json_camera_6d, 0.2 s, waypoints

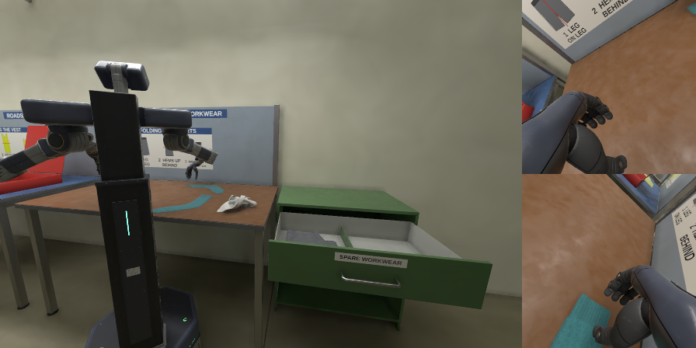R -566 29 1599, -1 98 18, -99 -3 11, 47, tips 15 16 125, 21 78 126, 4 78 125, -12 78 122, -28 80 109. L -943 -17 1165, -2 98 18, 20 18 -96, 58, tips 15 -10 124, 21 -83 125, 4 -83 125, -13 -83 122, -28 -86 110. Base. Camera 1199, 1 -98 -18
{"right": {"position": [-0.566, 0.029, 1.599], "rotation": [-0.115, 0.177, -0.977, -0.993, -0.033, 0.111], "gripper": 0.047, "thumb": [0.015, 0.016, 0.125], "index": [0.021, 0.078, 0.126], "middle": [0.004, 0.078, 0.125], "ring": [-0.012, 0.078, 0.122], "little": [-0.028, 0.080, 0.109]}, "left": {"position": [-0.943, -0.017, 1.165], "rotation": [0.980, -0.021, 0.199, 0.200, 0.179, -0.963], "gripper": 0.058, "thumb": [0.015, -0.010, 0.124], "index": [0.021, -0.083, 0.125], "middle": [0.004, -0.083, 0.125], "ring": [-0.013, -0.083, 0.122], "little": [-0.028, -0.086, 0.110]}, "base": [0.000, 0.000, 0.000]}

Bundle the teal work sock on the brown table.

{"right": {"position": [-0.559, 0.056, 1.604], "rotation": [-0.126, 0.176, -0.976, -0.992, -0.035, 0.122], "gripper": 0.047, "thumb": [0.015, 0.016, 0.125], "index": [0.021, 0.078, 0.126], "middle": [0.004, 0.078, 0.125], "ring": [-0.012, 0.078, 0.122], "little": [-0.028, 0.079, 0.109]}, "left": {"position": [-0.943, -0.017, 1.165], "rotation": [0.980, -0.022, 0.199, 0.200, 0.179, -0.963], "gripper": 0.058, "thumb": [0.015, -0.010, 0.124], "index": [0.021, -0.084, 0.126], "middle": [0.004, -0.084, 0.125], "ring": [-0.012, -0.084, 0.122], "little": [-0.028, -0.086, 0.110]}, "base": [0.000, 0.000, 0.000]}
